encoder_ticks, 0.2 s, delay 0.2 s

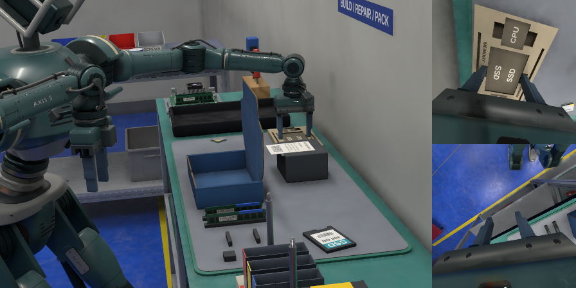R joints 108 65 -90 129 106 -98 55, 334 -243 180, 0 0 -100, -17 99 0, 48. L joints 82 63 -88 51 90 -85 106, 490 580 33, -2 0 -100, -88 -48 2, 74. Torso joints 362. Base. Camera 1108 -1385 684, -39 87 -31, 92 39 -6
3274,2793,1024,3515,3255,934,2671,48,2978,2766,1047,2625,3076,1086,3257,74,362,0,0,2048

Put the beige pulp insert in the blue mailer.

3274,2793,1024,3515,3255,934,2671,48,2969,2764,1048,2622,3077,1094,3256,74,362,0,0,2048
